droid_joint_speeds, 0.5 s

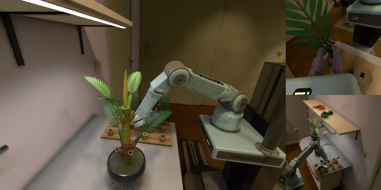R joints -25 62 -18 97 -55 113 -60, 433 2 852, -75 -62 -23, -64 77 2, 23. Torso joints 499. Base. Camera 470 763 1313, 13 -91 -38, -99 -15 3

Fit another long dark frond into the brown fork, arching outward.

[0.00, 0.00, 0.00, 0.00, 0.00, 0.00, 0.00, 0.99, 0.000, 0.000, 0.000, 0.000]
